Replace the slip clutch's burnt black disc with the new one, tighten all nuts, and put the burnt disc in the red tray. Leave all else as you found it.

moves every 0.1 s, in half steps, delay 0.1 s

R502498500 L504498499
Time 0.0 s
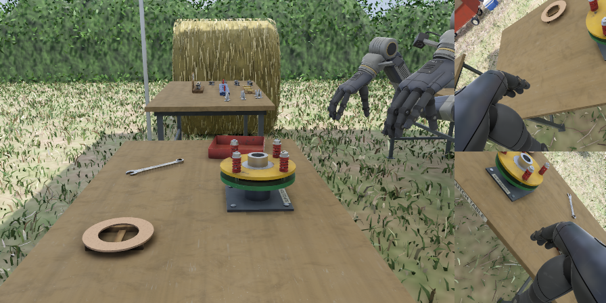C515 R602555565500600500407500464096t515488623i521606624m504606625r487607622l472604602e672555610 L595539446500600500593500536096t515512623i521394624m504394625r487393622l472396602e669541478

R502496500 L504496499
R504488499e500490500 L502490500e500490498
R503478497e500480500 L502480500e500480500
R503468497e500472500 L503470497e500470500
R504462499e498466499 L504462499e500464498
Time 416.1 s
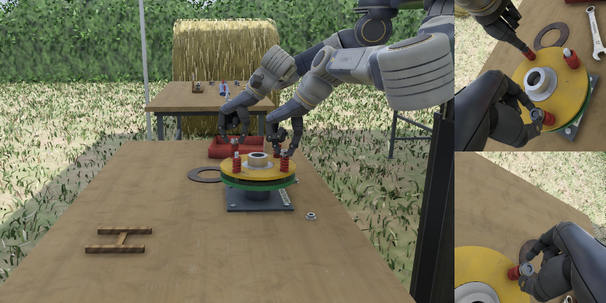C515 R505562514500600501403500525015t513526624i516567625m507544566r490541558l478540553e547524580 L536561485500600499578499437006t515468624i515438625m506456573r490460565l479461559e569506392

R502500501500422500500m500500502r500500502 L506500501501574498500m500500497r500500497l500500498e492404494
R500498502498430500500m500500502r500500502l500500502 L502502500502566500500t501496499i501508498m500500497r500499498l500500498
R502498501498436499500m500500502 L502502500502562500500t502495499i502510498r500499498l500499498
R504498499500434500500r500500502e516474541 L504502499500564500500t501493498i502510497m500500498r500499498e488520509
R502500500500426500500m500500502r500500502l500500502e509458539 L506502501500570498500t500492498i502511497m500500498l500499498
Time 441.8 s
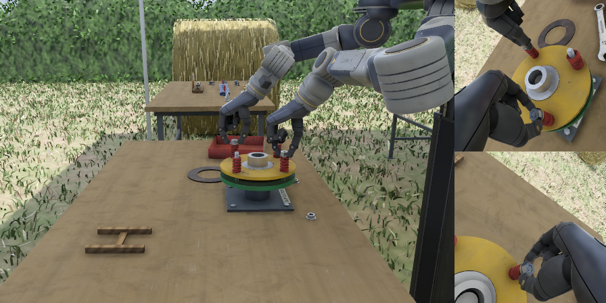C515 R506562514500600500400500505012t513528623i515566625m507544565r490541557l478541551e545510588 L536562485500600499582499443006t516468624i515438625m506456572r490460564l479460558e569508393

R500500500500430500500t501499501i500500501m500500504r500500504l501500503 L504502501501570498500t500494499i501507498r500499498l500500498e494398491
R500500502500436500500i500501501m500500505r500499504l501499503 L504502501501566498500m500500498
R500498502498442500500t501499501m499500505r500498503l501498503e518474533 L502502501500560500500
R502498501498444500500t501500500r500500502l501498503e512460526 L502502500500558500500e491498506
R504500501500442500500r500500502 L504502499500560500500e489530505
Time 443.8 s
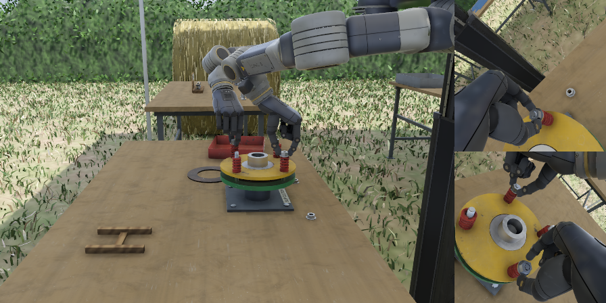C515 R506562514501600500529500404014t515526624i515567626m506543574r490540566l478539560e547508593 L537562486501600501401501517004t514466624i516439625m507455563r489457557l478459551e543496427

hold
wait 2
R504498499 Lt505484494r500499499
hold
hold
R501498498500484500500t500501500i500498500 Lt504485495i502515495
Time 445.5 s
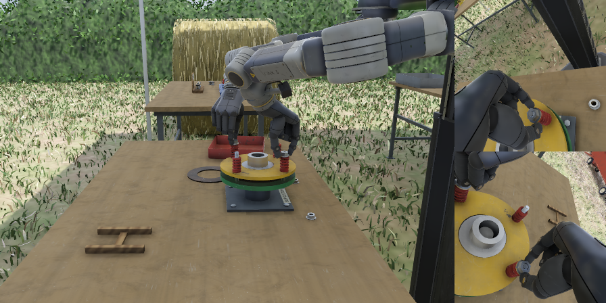C515 R505562514500600500461500408005t513532624i516560625m506544571r490541563l479539558e554502604 L536563485500600500424500435013t514472624i515433625m507455563r490457556l478459551e553500407

R507500496500570500500t505511497i501491497m500500497r500501498l500501498e492496492 L504500499500428502500t501501500m500500502r500501501l500501501
R507502496500572500500t506511497i502489497m500500497r500501498 L504500499500426502500m500501505r500500503l501501504e544484454
R505500495500574500500t506513496i502488496m500500497r500501498l500501498 L502498500500424500500
R505500495500570500500t506514496i502486496r499501498l500501498 L501498498500428500500m500500502r500500502l500500502e532462470
R504500493500562500500t506516495i502486495m500501498r499501498 L501500498500436500500t500501500m500500502r500500502l500500502e515440486
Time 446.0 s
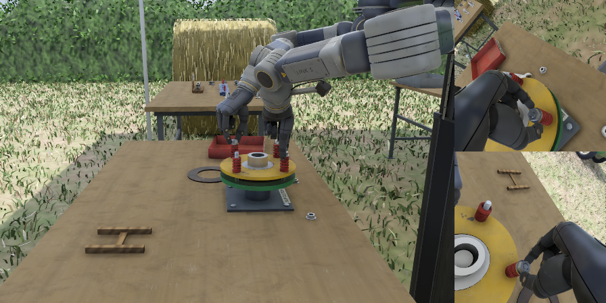C515 R505562515500600500412501453004t513533624i516559625m506544567r490541560l479541554e552502602 L536563485500600499484499401013t515473624i515433625m507456567r490457559l478460554e565496394

R504500493500556500500t507517495i503485495m500501498r500501498l500501498 L502500500500442500500m500501504r500503504
R504500493500554502500 L502500500500444500500
R504500493500552500500 L504498499502446500500m500501503r500502503l501500502e497454511
R504500491500548500500i502485494m500500498r500501499l500500499 L504498499502450500500m499500502r500500502e505508495
R503500489500546500500 L504500499500452500500r500500502e512568483
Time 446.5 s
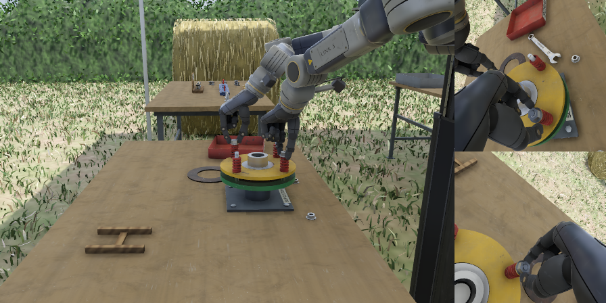C515 R506562515500600500400500505004t512533624i517558626m506545564r490543557l478542552e546507591 L537563485501600499539499408013t515473624i515433625m507457571r490460563l478460557e567479393

R502500489500548500500 L500500498500450502500m500499502l500500501
R502500489500560500500t509517494r499500499e478512435 L498500499500436502500r500500501l500501501
R502500491500576500500e479514421 L500500498500418500500
R502500489500568500500t511518494e485516432 L498498499500406500500
R500500490500536500500 L498498499499400502500l501500501
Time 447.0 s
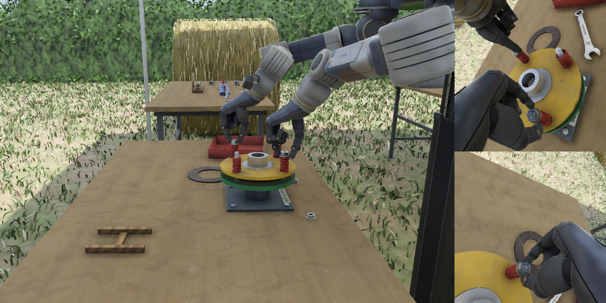C515 R506562515500600500418500557004t511533624i516558625m507545563r490543556l478542551e541511576 L537563485501600500583499444013t515473624i515433625m507457574r490460566l478461559e568500392

L500500498499416502500t500500501
L502500500498456500500
Li499500500
hold
Rt511517494 L501502496500500500500
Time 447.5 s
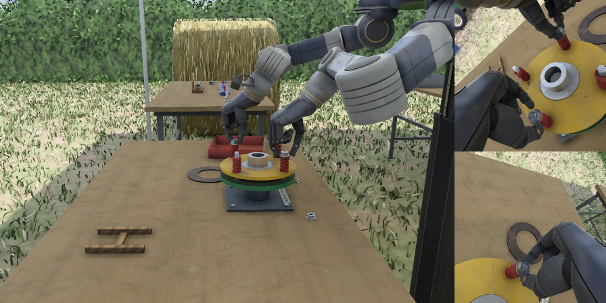C515 R506562515501600500428500569004t512533624i516559625m507545563r489543556l478542551e540512572 L537562486500600500600500499014t515473625i515433625m507457574r490460566l479461560e558514406

hold
hold
Rt506510497i501491497 L502498500500506500500t501494500i501505500
Rt500501500i500499500 L501498498500510500500
R498500490498494500500t499499500i500501500 L501500496500512500500t500494500i500505500
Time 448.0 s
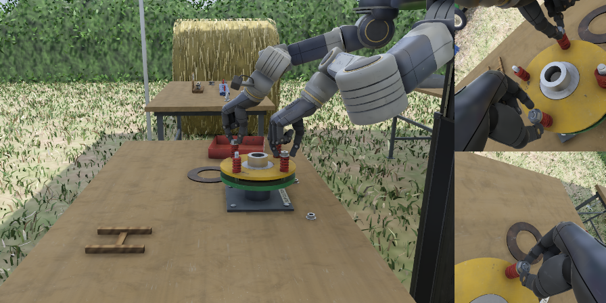C515 R506562515501600501428500569004t513533624i516559625m507545563r489543556l478542551e540512572 L537562486500600500600500497012t515472625i515434625m507457574r490460566l479461560e559514406

R498500492498480500500t501497500i500502500 L501500498500520500500t500499500i500501500
R499500496500446500500t502497500i500502499 L500500500500554500500t500492497i501507498l500500499
R502500500500414500500t502495500i500504499m500500502r500499502l500499501e517476580 L502500500500586500500t500491497m500500498r500500498l500500498e554432427
R504498501500406500500t502495500i500505500m500499505r500498503l501498503 L504500499500594500500t499491497m500500497r500500497l500500497
R505498503500412500500t502497500i500503500m500497506r501497504l501498506e533478585 L504502499500588500500m500500497
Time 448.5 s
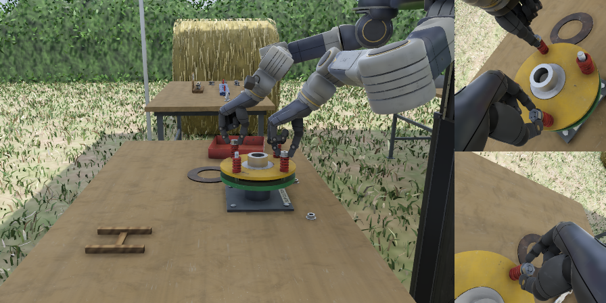C515 R505562513501600500407500537012t513528624i515564625m507545563r490543556l478542551e542510581 L536562485500600500591500457005t516468624i516438625m507456573r490460565l479461559e566506395

R501500504500422500500t502500500m500499506r500499506 L502502500502578500500t499495499i501507498m500500497r500499498
R500500502498434500500e530484556 L502502500502566500500r500499498l500500499
R502498500498444500500m500501504r500500504l500500502 L502502500502556500500
R502498501500446500500m500500502l500500502 L500502498500552500500e495496505
R502498501500442500500m500500502r500500502e513460528 L501502498500556500500
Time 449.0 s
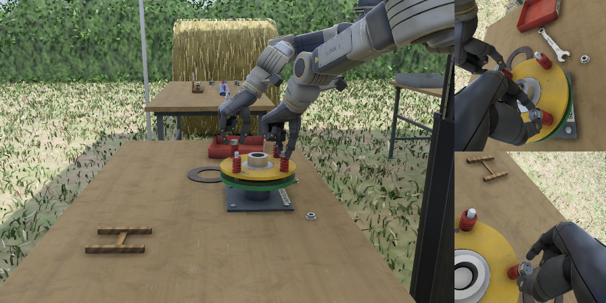C515 R506562514500600500405500468014t515526624i515567625m507543571r490541564l478539558e550504599 L537562485500600500542500409005t515467624i515438625m507456569r490459562l478461556e568483392

R502500500500436500500m500500502 L502502500500564500500
R500500500500434500500r500500501l501500501 L502502500501568498500
R500500500500434498500 L504502499501568498500t499494498i502509498m500500499r500500499l501499499
R500498500500434500500 L504502499500568500500t499492498i502510497m500500498e468536530
R502498500498432500500 L504502499500568500500i502511497r500499498l500499498
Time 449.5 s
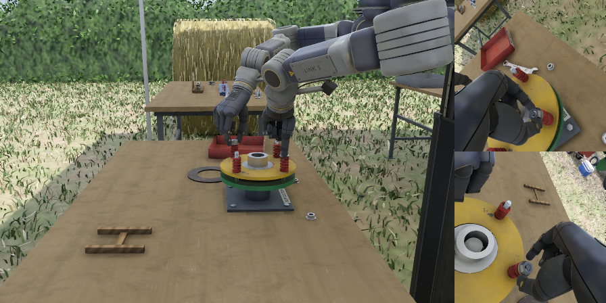C515 R506562514501600501440501420014t515526624i515567625m507543574r490540566l479539560e553497605 L536562485500600500485500401004t516466624i515438625m507456569r490459561l478460555e566496393

R504498499498428500500e496554483 L504502499500570500500t500490497i501513496m500500498e454514548
R504498499500418500500e486572460 L504502499498580500500t501489497i502514496r500499498
R504500499500410500500 L504502499498590500500t501487496i502514495m500499498l500500499
R504502499500402500500 L501502498498598499500t502486496i503515495m500499498r500499498e442500582
R501500498500396500500 L503502497498602499500t502484495i503516495m500499498l500499498e444488590
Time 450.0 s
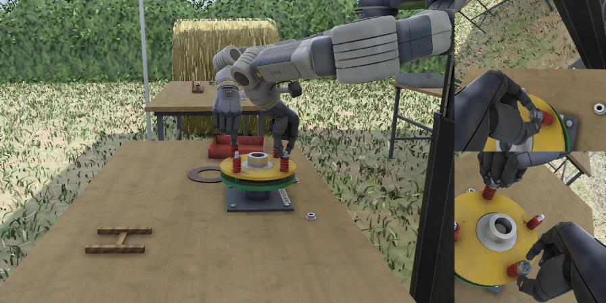C515 R506562514500600500508500400014t515526624i515567625m507543574r490540566l479539560e550510597 L536562485499600501423500436004t514466624i515439625m507456566r490458559l478459553e553500407

R501498498500394500500 L503502497498604500500
R504498499500400502500e455466400 L503502497498598500500e460486580
R504496499500438502500 L503502497498562500500i502516494m500500499r500500499
L501502496498522500500
R502500501502496500500
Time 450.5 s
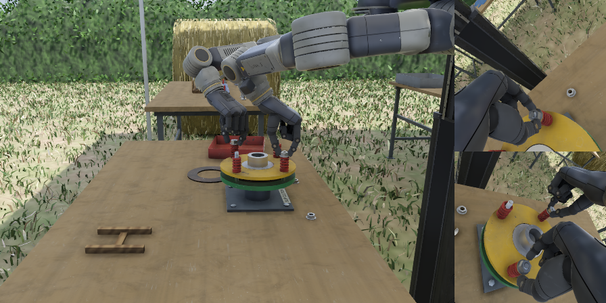C515 R506562514500600499581499442014t515526624i515567625m507543574r490540566l479539560e539504576 L537562486500600501401500515004t514466624i516439625m507455564r490457557l478458551e543496427

L501502498t504483494m500500499
hold
hold
hold
R502498500500488502500t500504500i500496500 Lt502492498i501508498
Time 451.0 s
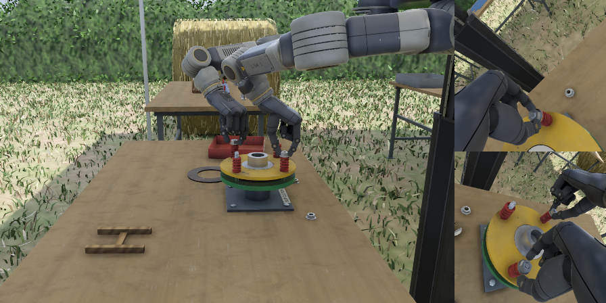C515 R506562514501600500582499443014t515526624i515567625m507543574r490540566l479539560e539504575 L536562486501600500401501517004t514466624i516439625m507455563r490457556l478458551e542496427

R504498499500478500500 Lt499500500i500501500
R503498497500488500500i500496500 L501502496500494500500t500501500i500499500
R501500498500512500500t500503500i500496500 L501502498500480500500t500502500i500497500
R502500501500550500500t500503500i500496500 L502502500499446502500t501503500i500496500e517506459
R502500501500582502500t500503500i499500500e529516584 L504502499499412502500t501506500i500495500m500500502r500501502l500500501
